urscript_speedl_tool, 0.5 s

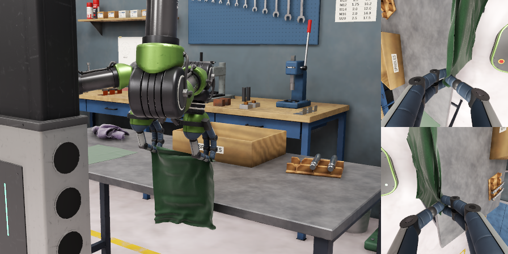R 50 311 1319, 31 86 42, 51 -52 69, 0, tips 0 -9 145, 12 2 147, -12 2 146. L -106 311 1434, 31 86 42, -51 52 -69, 0, tips 0 9 145, 12 0 146, -12 -1 146. Base. Camera 458, 0 17 99, 100 0 0

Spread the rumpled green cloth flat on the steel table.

speedl(in_tool([0.000, -0.061, 0.147, 0.46, -0.01, 0.00]), a=5) # right
rq_move(255) # right
set_thumb([0.000, 0.000, 0.000]) # right
set_index([0.000, 0.000, 0.000]) # right
set_middle([0.000, 0.000, 0.000]) # right
speedl(in_tool([0.001, 0.061, 0.148, -0.46, 0.00, 0.00]), a=5) # left
rq_move(254) # left
set_thumb([0.000, 0.000, 0.000]) # left
set_index([0.000, 0.000, 0.000]) # left
set_middle([0.000, 0.000, 0.000]) # left
set_base([0.000, 0.000, 0.000])
